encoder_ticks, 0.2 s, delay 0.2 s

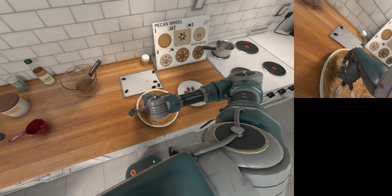R joints 49 61 -88 138 13 -82 93, 380 -150 41, 1 0 -100, 99 -14 1, 5, tips 18 33 106, 19 60 108, 6 45 65, -10 42 57, -22 41 52. Torso joints 819. Base. Head -24 58. Camera 114 -33 616, 48 -21 -85, -41 -91 0
2606,2747,1042,3618,2195,1116,3103,5,18,33,106,19,60,108,6,45,65,-10,42,57,-22,41,52,819,0,0,2048,1771,2710

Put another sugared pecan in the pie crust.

2557,2740,1015,3584,2130,1157,3112,0,18,36,105,19,56,106,6,44,65,-10,42,57,-21,41,52,820,0,0,2048,1771,2710
